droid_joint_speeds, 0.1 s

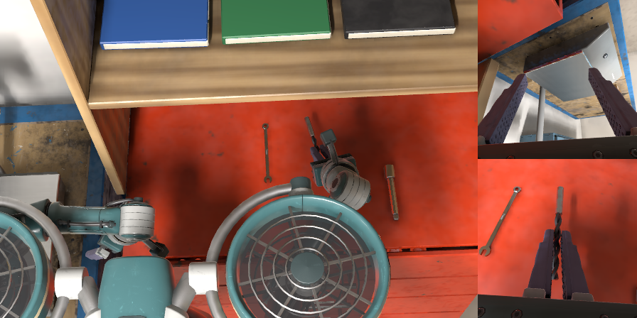R joints 42 4 32 95 14 -97 141, 501 -313 63, 73 15 -67, 21 -98 1, 9. L joints 96 17 -93 110 79 -115 155, 331 128 70, 27 46 -85, -90 43 -5, 80. Torso joints 688. Camera -237 -190 1409, 48 3 -88, -3 -100 -5

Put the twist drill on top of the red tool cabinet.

[-0.42, -0.38, -0.20, 0.91, 0.18, -0.51, -0.04, 1.00, 0.00, 0.00, 0.00, 0.00, 0.00, 0.00, 0.00, 0.00, -0.001]
